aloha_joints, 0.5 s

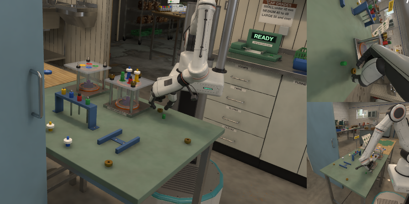R joints -8 25 132 -68 70 92, 366 -105 33, -49 -13 -86, 26 -97 -1, 21, tips 22 36 176, 21 96 178, 9 62 106, -14 57 94, -30 56 84. Torso joints 540. Base. Camera 1745 91 611, -92 -16 -37, -21 97 11
[-0.133, 0.443, 2.298, -1.183, 1.220, 1.608, 0.16, 0.022, 0.036, 0.176, 0.021, 0.096, 0.178, 0.009, 0.062, 0.106, -0.014, 0.057, 0.094, -0.030, 0.056, 0.084, 0.540, 0.000, 0.000, 0.000]

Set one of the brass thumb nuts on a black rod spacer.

[-0.130, 0.468, 2.309, -1.190, 1.191, 1.649, 0.16, 0.022, 0.036, 0.176, 0.021, 0.096, 0.178, 0.009, 0.062, 0.106, -0.014, 0.057, 0.094, -0.030, 0.056, 0.084, 0.540, 0.000, 0.000, 0.000]
